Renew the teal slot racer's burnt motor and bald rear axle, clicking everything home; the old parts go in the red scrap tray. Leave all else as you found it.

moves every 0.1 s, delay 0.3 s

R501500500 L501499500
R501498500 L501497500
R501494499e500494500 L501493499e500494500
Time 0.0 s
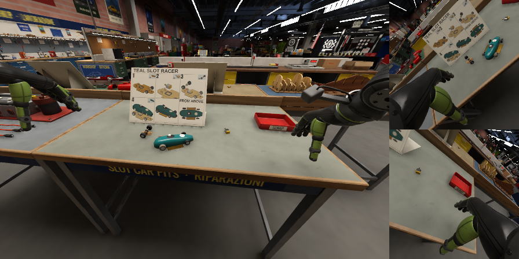C532 R585556329500600499525501597096t515488623i521606624m504606625r487607622l472604602e627542256 L407532331500600501475501403096t515512623i521394624m504394625r487393622l472396602e374537261 E514532

R501488499e500488499 L501488499e500490501
R501483500e500484500 L501483500e500484500
R501479500e500481501 L500478500e500477498
R501474500e499477501 L500473499e501472497
R501477499e499478501 L501476499e501476499
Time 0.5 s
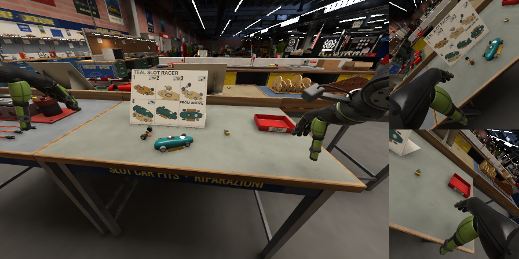C532 R585556329501600499525501597096t515488623i521606624m504606625r487607622l472604602e627542256 L407532331501600501475501403096t515512623i521394624m504394625r487393622l472396602e374537261 E514532

R500480499e500481500 L502479500e500480500
R500480500e500480500 L501479500e500481501
R501479500e500480500 L501479500e500480500
R501480499e500481500 L501480499e500481500
R501481499e500481500 L501480499e500482500
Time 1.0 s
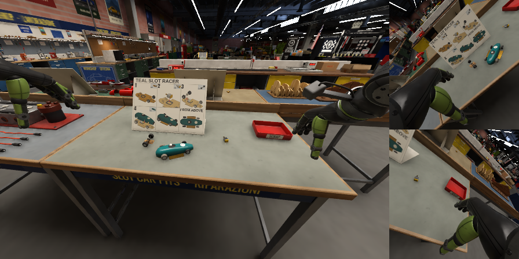C532 R585554329501600499525501597096t515488623i521606624m504606625r487607622l472604602e626542257 L407531331500600500475501403096t515512623i521394624m504394625r487393622l472396602e374536260 E514532

R501482499e500482500 L501481499e500483501
R501482499e500482500 L501481500e500482500
R500480499e500481500 L501480500e500480499
R500480500e500481500 L501480499e500481500
R501482500e500482500 L501481499e499483501
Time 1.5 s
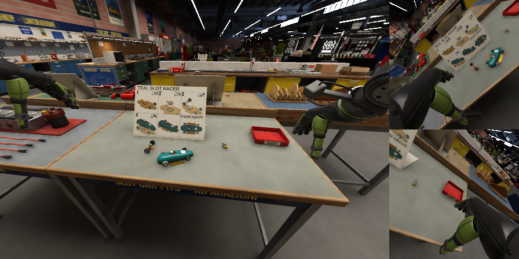C532 R585554329501600499525501597096t515488623i521606624m504606625r487607622l472604602e626542257 L407531331500600500475501403096t515512623i521394624m504394625r487393622l472396602e374535260 E514532

R501480499e500480500 L501480499e500481501
R501479499e500480499 L501479499e500480500
R501480499e500481500 L501479499e500480500
R501480499e500480500 L501479499e500480500
R501480499e500480500 L501479499e500481500
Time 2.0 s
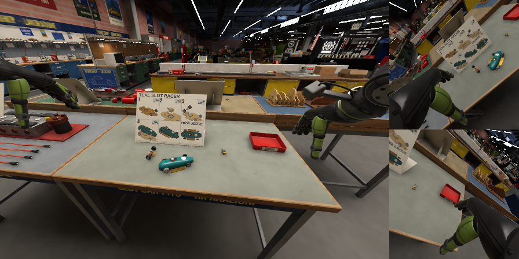C532 R585554329501600499525501597096t515488623i521606624m504606625r487607622l472604602e626542257 L407531331500600500475500403096t515512623i521394624m504394625r487393622l472396602e374536260 E514532

R501481499e500482500 L501481499e500483501
R501485499e501484499 L500484499e499488502
R500490499e501487499 L500490498e498494504
L501495498e499499503
L501498499
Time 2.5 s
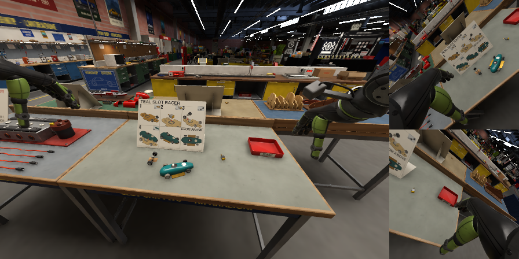C532 R585554329501600499525501597096t515488623i521606624m504606625r487607622l472604602e626542256 L407531331500600500475501403096t515512623i521394624m504394625r487393622l472396602e374535260 E514532

hold
hold
R501498498
B500500501
B500501508
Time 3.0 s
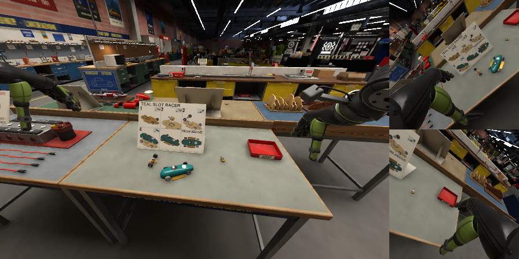C532 R585556329501600499525501597096t515488623i521606624m504606625r487607622l472604602e626542256 L407532331500600500475501403096t515512623i521394624m504394625r487393622l472396602e374537261 E514532

B501503522
B501504536
B502506548
B502507559
B502508567
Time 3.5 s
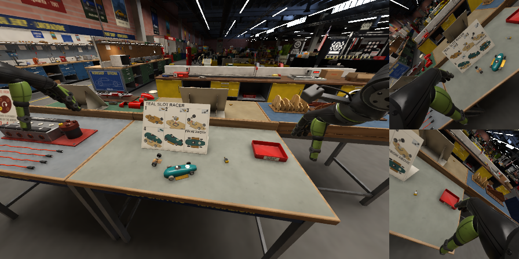C532 R585556329500600499525501597096t515488623i521606624m504606625r487607622l472604602e626542256 L407532331500600500475500403096t515512623i521394624m504394625r487393622l472396602e373537261 E514532

B502509571
B502509573
B502509572
B502508568
B502507560
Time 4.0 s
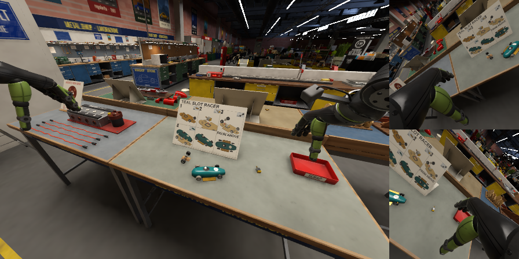C532 R585556329501600499525501597096t515488623i521606624m504606625r487607622l472604602e628541252 L407532331500600500475501403096t515512623i521394624m504394625r487393622l472396602e375537264 E514532

B501506550
B501505538
B501503525
B501502511
hold
